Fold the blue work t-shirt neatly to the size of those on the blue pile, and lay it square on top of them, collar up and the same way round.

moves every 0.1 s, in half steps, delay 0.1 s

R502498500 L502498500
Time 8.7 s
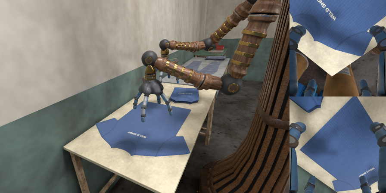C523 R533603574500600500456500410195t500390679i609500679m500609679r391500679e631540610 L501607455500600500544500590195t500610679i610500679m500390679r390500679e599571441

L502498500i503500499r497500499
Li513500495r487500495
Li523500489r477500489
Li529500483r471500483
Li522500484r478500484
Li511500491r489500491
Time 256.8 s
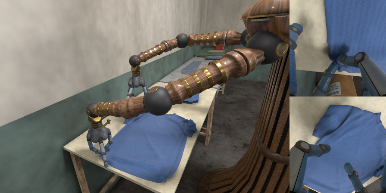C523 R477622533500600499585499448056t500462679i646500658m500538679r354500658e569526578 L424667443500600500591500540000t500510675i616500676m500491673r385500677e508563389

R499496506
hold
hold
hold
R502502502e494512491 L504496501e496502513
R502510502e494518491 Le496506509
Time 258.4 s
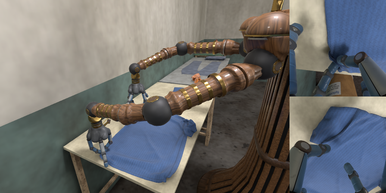C523 R476640535500600500585500448056t500462679i646500658m500538679r354500658e569545577 L424667443500600500591500540000t500510675i616500676m500491673r385500677e506572382

R502536502e495548493 Le495524505
R502534502e494544491 Le495522505
R504532499e494540491 Le495520507
R504530499e495538493 Le495520507
R502524502e495534493 Le496516509
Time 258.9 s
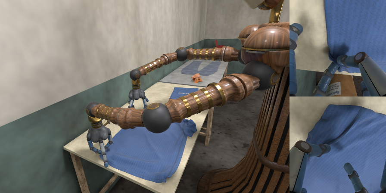C523 R476650534500600500585500448056t500462679i646500658m500538679r354500658e569555577 L424667443500600500591500540000t500510675i616500676m500491673r385500677e506577379

R502520502e495530493 L504500501e496514511
R502512502e494522491 Le496512513
R504510499e494520491
hold
L502498500
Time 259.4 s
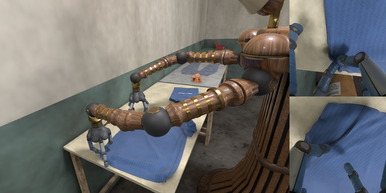C523 R476655534500600500585500448056t500462679i646500658m500538679r354500658e569559577 L424667443500600500591500540000t500510675i616500676m500491673r385500677e505580378

hold
hold
hold
R500500508500498500500t500501500m500498500
R497502515t500505498i497500502m500492497r502500502
R492508524500496500500t500501500i501500500m500498500r499500500
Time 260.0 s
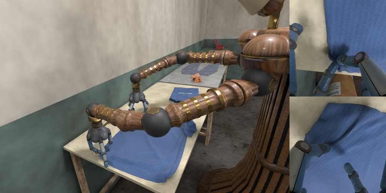C523 R475655536500600500586500449054t500463679i646500658m500537679r354500658e569559577 L424667443500600500591500540000t500510675i616500677m500491673r385500677e505580378

R488512533500496502500t500505498i498500502m500493497r503500503
R487512539500496502500t500499501i502500499m500503501r499500499
R485510539500496500500r499500499
R485512539500494500500
R487512537r498500498e488516482
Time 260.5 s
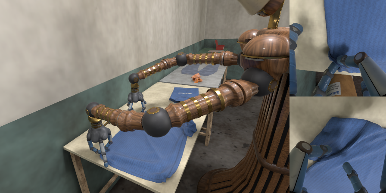C523 R471658545500600499588499452051t500465678i646500658m500535678r356500659e568564576 L424667443500600500591500540000t500510675i616500676m500491673r385500677e505580378

R487512537500496502500e488516482
R484510536500494502500e492514479
R491508528e488518480
R497504517r497500497e493514485
R500502508
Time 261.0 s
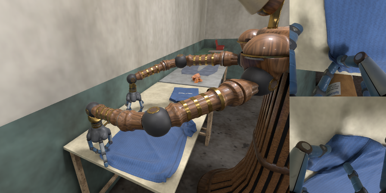C523 R467661554500600499590499456052t500464679i646500658m500536678r356500660e567566574 L424667443500600500591500540000t500510675i616500677m500491673r385500677e505580378

hold
hold
hold
R504502501t500502500m500499500r498500498
R506508499t500502499m500497499
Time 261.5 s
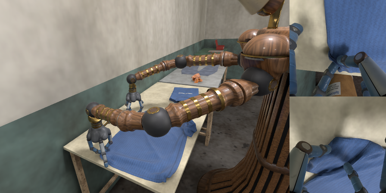C523 R466662555500600500590500456052t500464679i646500658m500536678r356500660e567566574 L424667443500600500591500540000t500510675i616500676m500491673r385500677e505579378

R508516499t500507497i497500503m500490496r501500500
R508522499t500501500i500500499m501500500r497500497
R508526499t500504499i499500501m500495498r498500498
R508524499t500497502i502500498m500504503r494500495
R508518499t500501500i500500501m500498500r495500496
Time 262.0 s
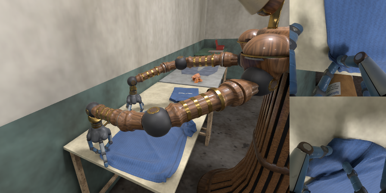C523 R468668554500600499590500456041t500469677i645500658m500530676r360500663e568570574 L424667443500600500591500540000t500510675i616500676m500491673r385500677e505579378

R506510499t500504499i494500505m500494498r501500500
R506506499i491500507r507500506
Rt500501500i492500506m500498499r508500506
R504502501t500498501i492500506m500502501r508500506
Rt500497502i493500505m500503502r502500502
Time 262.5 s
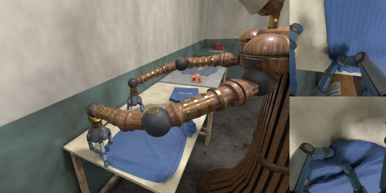C523 R468670554499600500590500456033t500473676i636500665m500526675r365500666e568571574 L424667443500600500591500540000t500510675i616500676m500491673r385500677e505580379

Rt500500501i494500504m500499500
Rt500501500i494500504m500495498r497500497
Rt500506498i494500503m500489495r499500499
Rt500508497i494500503m500487494r501500500
Rt500512494i494500503m500482490
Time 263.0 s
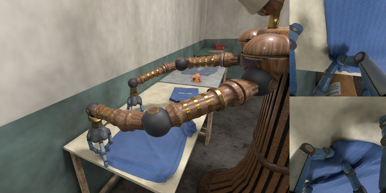C523 R468670554500600500590500456023t500478675i626500672m500520673r371500671e568571574 L424667443500600500591500540000t500510675i616500676m500491673r385500677e505580379

Rt500510495i493500504m500486493r498500499
Rt500509496i493500503m500488494r497500498
Rt500505499i495500502m500494498
Rt500507497i497500501m500491496
Rt500508497m500492497
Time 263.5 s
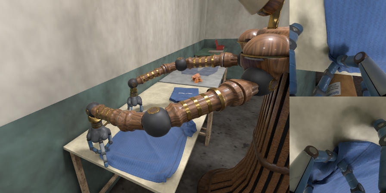C523 R468670554500600500590500456001t500486672i617500676m500507668r373500673e568571574 L424667443500600500591500540000t500510675i616500676m500491673r385500677e505579378

Rt500507498i498500501m500494500r498500498
Rt500505500m500498503
Rt500504500i502500499m500499503r495500496
Rt500500501i513500493m500504504r491500494
Rt500495502i520500489m500509505r484500489
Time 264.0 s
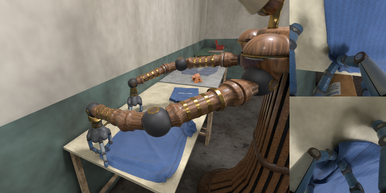C523 R468670554500600500590500456002t500487675i617500676m500509673r376500674e568571574 L424667443500600500591500540000t500510675i616500676m500491673r385500677e505579379

Rt500493503i523500486m500510505r479500484
Rt500492504i519500487m500510504r483500486
Rt500492504m500508503r491500492
Rt500497502m500500501r497500497
Rt500503499i499500500m500492497r499500499 L502498502
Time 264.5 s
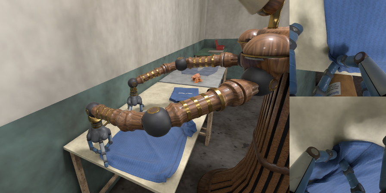C523 R468669554500600500590500456017t500483677i644500660m500519678r357500660e568571574 L424667443500600500591500540000t500510675i616500676m500491673r385500677e505580379

Rt500508496i496500503m500486493r503500502
Rt500509495i493500506m500485491r506500505
Rt500512493i495500504m500481488r506500504
Rt500517489i496500503m500475481r504500503
Ri496500503m500475481r504500503
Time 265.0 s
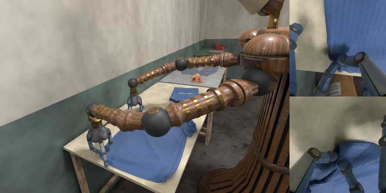C523 R468670554500600500590500456001t500489675i635500667m500509674r366500667e568571574 L424667443500600500591500540000t500510675i616500676m500491673r385500677e505580379

Rt500517489i496500503m500475481r507500505
Ri497500502r504500503
hold
Ri499500501
Ri499500501m500474481
hold
